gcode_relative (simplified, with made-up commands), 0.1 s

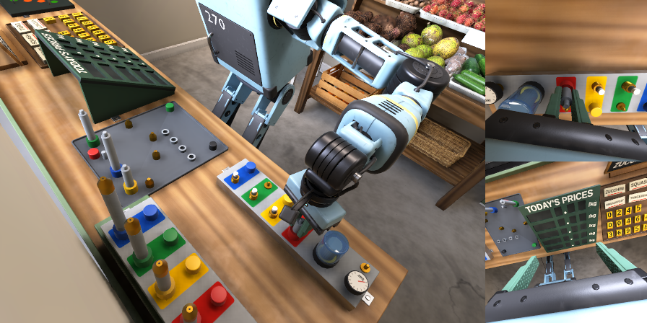R 438 -193 374, 0 0 -100, 0 -100 0, 110. L 407 591 70, 0 0 -100, -24 -97 0, 19. Base. Camera 739 676 575, -53 -43 -73, -72 68 12

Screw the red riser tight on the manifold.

T2 G91 G1 X0.0 Y-0.1 Z-0.3 A0.0 B0.0 C-11.1 S10.6
